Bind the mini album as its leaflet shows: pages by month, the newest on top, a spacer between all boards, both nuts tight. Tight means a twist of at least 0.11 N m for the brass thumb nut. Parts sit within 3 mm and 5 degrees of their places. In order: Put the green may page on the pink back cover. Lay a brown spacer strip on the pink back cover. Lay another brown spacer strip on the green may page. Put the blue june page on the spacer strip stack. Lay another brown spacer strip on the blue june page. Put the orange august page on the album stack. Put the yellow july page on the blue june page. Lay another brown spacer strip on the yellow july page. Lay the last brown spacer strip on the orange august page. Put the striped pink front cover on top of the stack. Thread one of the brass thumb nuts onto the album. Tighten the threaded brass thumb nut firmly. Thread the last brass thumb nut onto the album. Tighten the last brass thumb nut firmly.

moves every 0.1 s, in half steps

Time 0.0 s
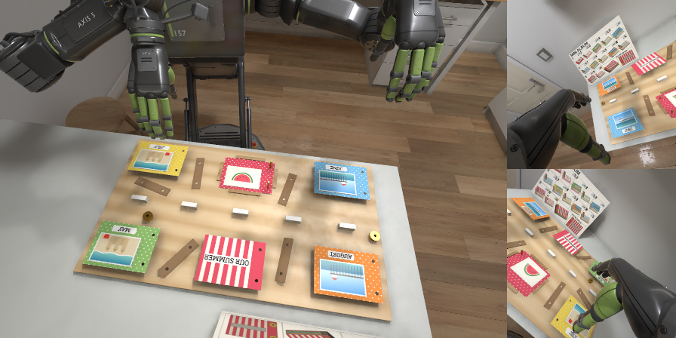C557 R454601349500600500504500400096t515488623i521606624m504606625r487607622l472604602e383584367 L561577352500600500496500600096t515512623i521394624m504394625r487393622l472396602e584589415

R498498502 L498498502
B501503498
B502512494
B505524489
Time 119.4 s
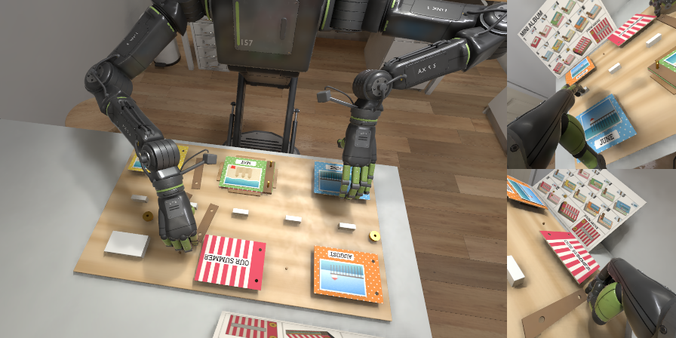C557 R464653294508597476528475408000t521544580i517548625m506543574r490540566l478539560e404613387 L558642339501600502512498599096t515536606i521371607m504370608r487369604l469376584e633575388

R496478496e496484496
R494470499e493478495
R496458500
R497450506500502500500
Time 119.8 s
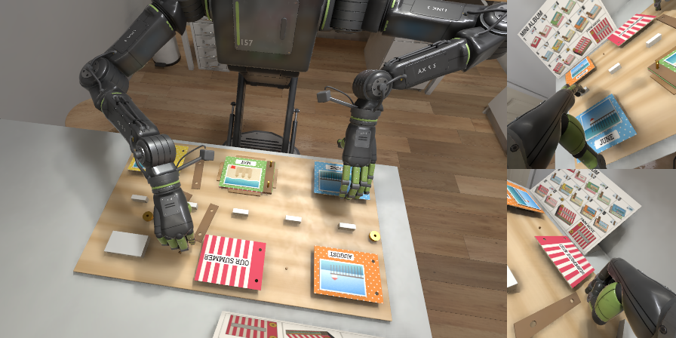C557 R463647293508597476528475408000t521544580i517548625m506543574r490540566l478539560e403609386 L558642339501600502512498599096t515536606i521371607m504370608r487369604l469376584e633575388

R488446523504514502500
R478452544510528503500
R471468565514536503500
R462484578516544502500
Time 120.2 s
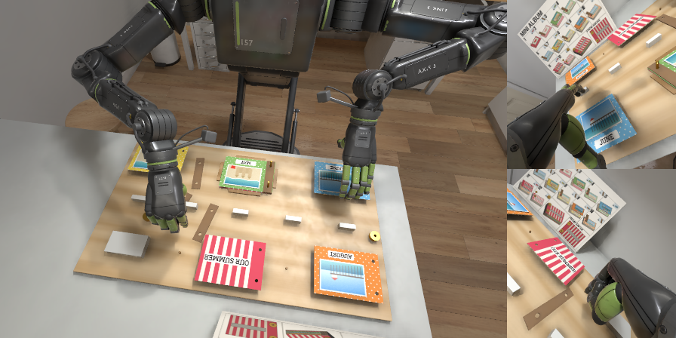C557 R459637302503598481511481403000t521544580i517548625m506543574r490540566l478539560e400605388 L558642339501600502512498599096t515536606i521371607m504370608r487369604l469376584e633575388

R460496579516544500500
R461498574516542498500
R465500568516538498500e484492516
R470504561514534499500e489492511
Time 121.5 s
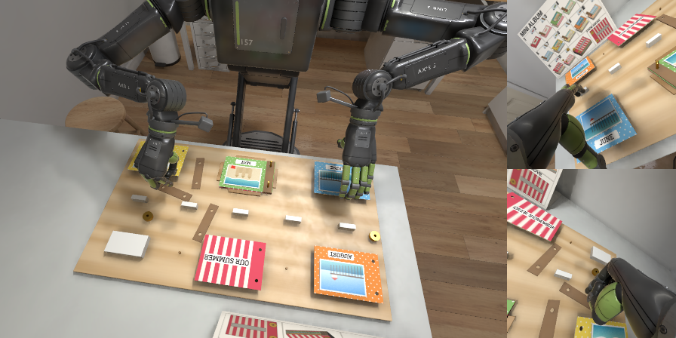C557 R446642329500600500461500408000t521544580i517548625m506543574r490540566l478539560e394606395 L558642339501600502512498599096t515536606i521371607m504370608r487369604l469376584e632575388

Rt499499516i498517504
Rt497483537i498537503
Rt494455540i498544500l501500500
Rt495449526i500540496
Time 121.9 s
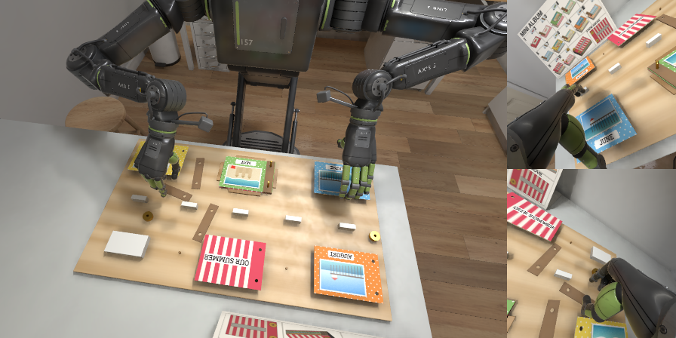C557 R446642329500600500461500408032t517517622i515584628m506543574r490540566l478539560e394606395 L558642339501600502512498599096t515536606i521371607m504370608r487369604l469376584e632575388

Rt497461507i500527495
Rt499481498
Ri500507498
hold
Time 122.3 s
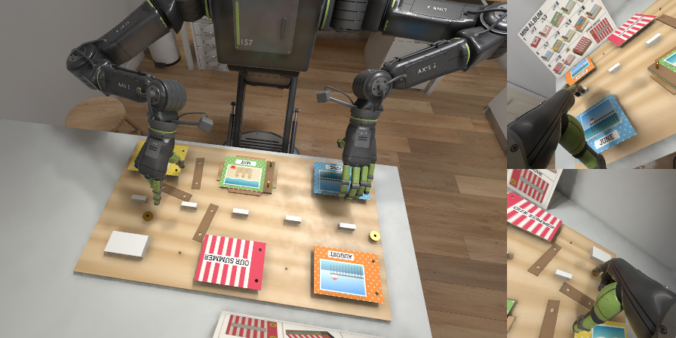C557 R446642329500600500461500408071t515488623i515605624m506543574r490540566l478539560e394606395 L558642339501600502512498599096t515536606i521371607m504370608r487369604l469376584e632575388

hold
R500502502t500504501i500498501 L498516502500498500500t500498503i500502502m500502503r500502502l501503503
R500508502t501516501i500489502 L498534502t500491509i500511510m500512510r500512510l502511511
R500512502t500517498i500489501 L498538502t500488510i500511510m500512510l502511511
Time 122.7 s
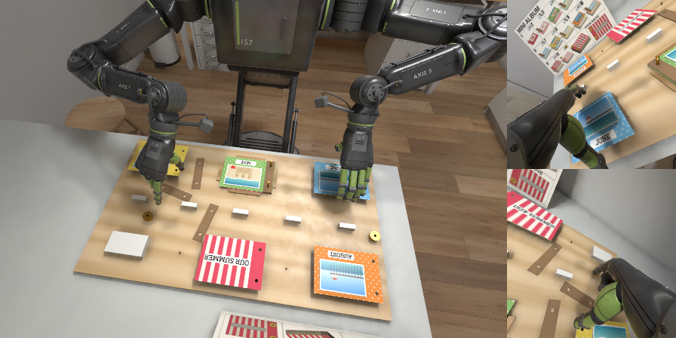C557 R446643329500600500461499408058t515498624i515598626m506543574r490540566l478539560e394607396 L558647339500600502511498599096t515531612i521376613m504376614r487376610l472385594e632576386

R500514502t500514495i500487498 L498534504t500489508i500512509m500512509r500512509l501505505
R498514502t500511488i500489491 L500524504t500492505m500506504r500505504l500501500
R498516502500502500500t501510485i501486482 L500516502t500500501m500501500r500503502
R498518500t501512488i501489485 L500506502t500501499i500505502m500502500
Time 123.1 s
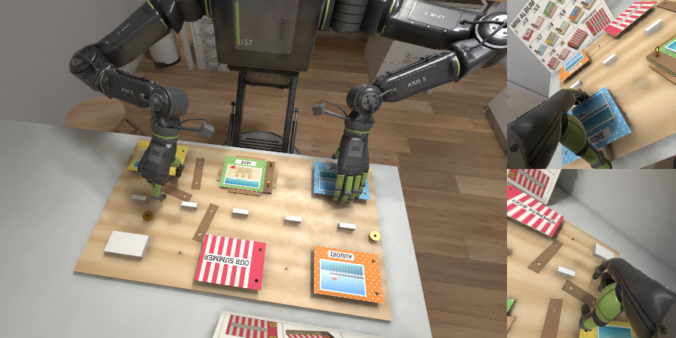C557 R446647329500600500460500408032t516514610i516579612m506543574r490540566l478539560e394608396 L558652339500600502511498599096t515523618i521386619m504384619r487384616l472388596e631578385

R500520502t500505493i501490491 Li500500499m500501500l500499500
R500522502500500498500t500502498i500497498 L500498502t500498500i500499499
R500524502t500501500 Lt500497501i500499500
R498524502t500504499i500498499m500500499r500500499l500501499 Lt500495502i500503501m500501500
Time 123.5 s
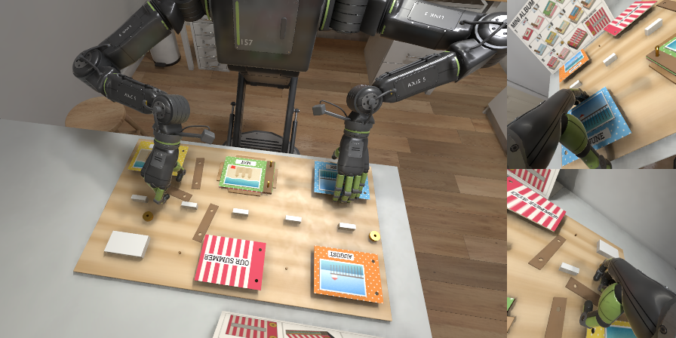C557 R446653329500600500460500408025t516519607i516575607m506543574r490540566l478539560e394611397 L558652339500600502511498599096t515521618i521386619m504385620r487384616l472387596e631578385

R500522502t500504500i500497500m500501500r500501500 Lt500500501i500499500m500500501
R500518502t500501500i500498500r500501500 Li500499499
R500514502t501501501m500500501r500500501l501500500
Rt501500500i500498500m500499500r500499500
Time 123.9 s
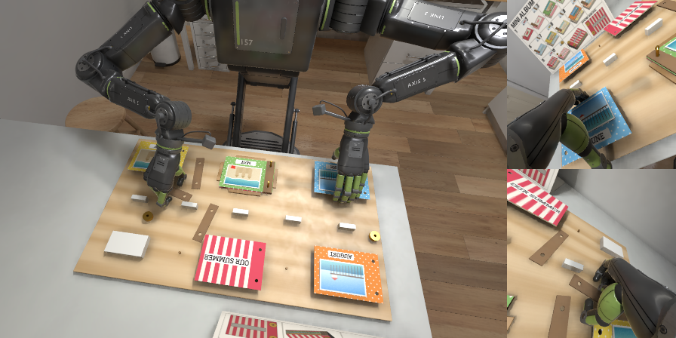C557 R446657329500600500460500408021t516522607i517572607m506544574r490541566l479539559e395613398 L558652339500600502511498599096t515522618i521386619m504385621r487384616l472387596e631578385

Ri500500501 Lt500500499
R498498502
Ri500501500
Rm500501500 Lt502500501i501502502m500502502r499502502
Lt502494503i501502501
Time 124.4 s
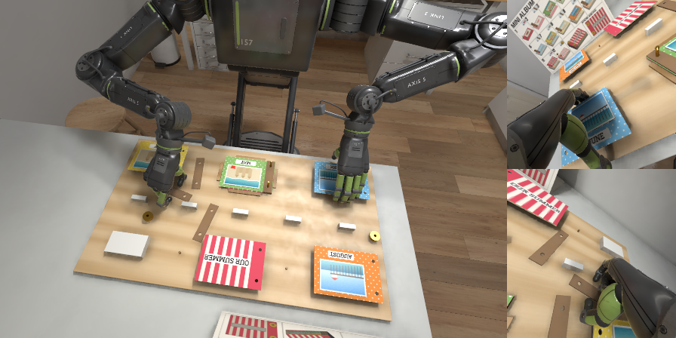C557 R446657329500600500460500408021t517522606i517572608m506543574r490540566l479539559e395613398 L558652339500600502511498599096t515522618i521386619m504385621r487384616l472387596e631578385

Lt501491504i501502501
Lt496496502i500502501m500502502r500502502
Lt495490503i500502501
Lt493489503m500502502
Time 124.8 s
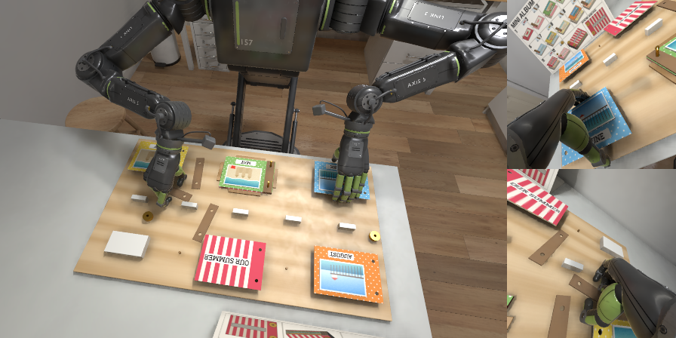C557 R446657329500600500460500408021t517522606i517572607m506544574r490540566l479539559e395613398 L558652339500600502511498599096t513514622i522389621m504388624r487387619l472387596e631578385

Lt495489503i500502501m500501501r500499500
Lt497490502i500502501r500499500
Lt497489502
Lt497489502i499502501
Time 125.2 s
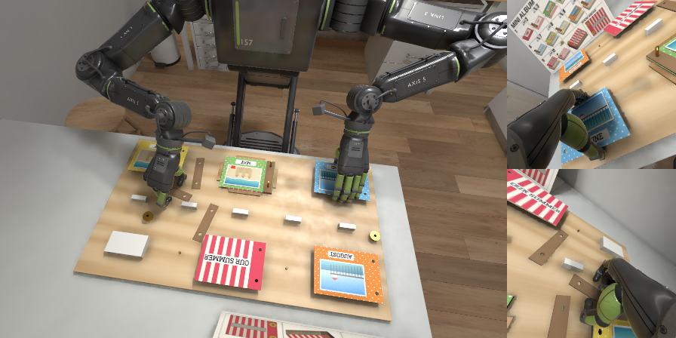C557 R446657329500600500460500408021t517522606i517572607m506544574r490540566l479539559e395613398 L558652339500600502511498599096t508504624i522388621m504389625r486385619l472387596e631578385

Lt497489502
Lt499490502i499502501r501502500
Lt501490502i499502501r501503501
L500498502t504490502i500502501m499502500r501504501
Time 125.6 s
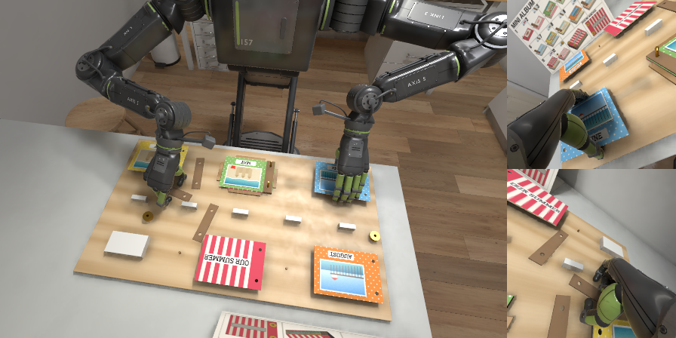C557 R446657329500600500460500408021t517522606i517572607m506544574r490540566l479539559e395613398 L558652339500600502511498599096t506503624i521386620m504388625r487385618l472387596e631578385

L500488502
L498476500
L496464500
L494454503
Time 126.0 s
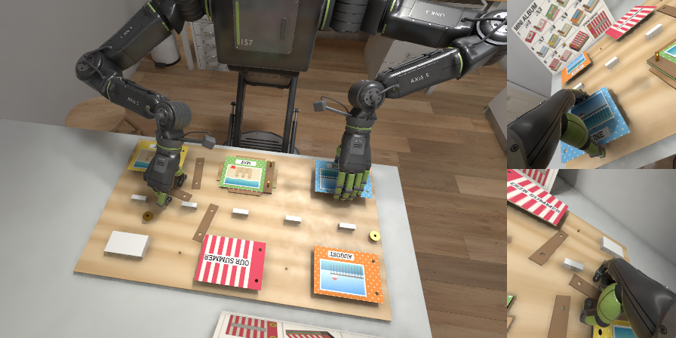C557 R446657329500600500460500408021t517522606i517572607m506544574r490540566l479539559e395613398 L558647339500600502511498599096t510502625i522386620m503388624r487385618l472387596e632577386

L478450504
L458452506
L432466507
L414482507
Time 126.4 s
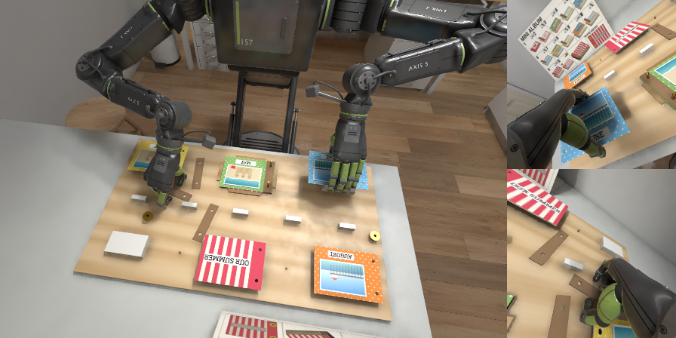C557 R446657329500600500460500408021t517522606i517572607m506544574r490540566l479539559e395613398 L549638340500600502511498599096t510502625i522386620m503388624r487385618l472387596e626572378

L403492510
L395496511e394482408
L391498513e385482417
L391498513e380492430
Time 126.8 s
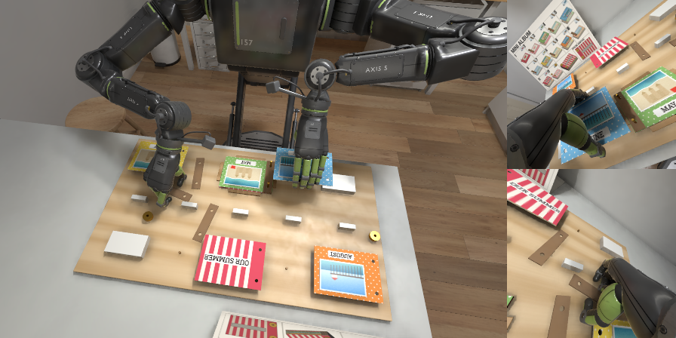C557 R446657329500600500460500408022t517522606i517572607m506544574r490540566l479539559e395613398 L526637342500600502511498599096t510502625i522386620m503388624r487385618l472387596e603568359

L397498513e386500446
L401498510e387496461
Re500496496 L410502509
L423504510
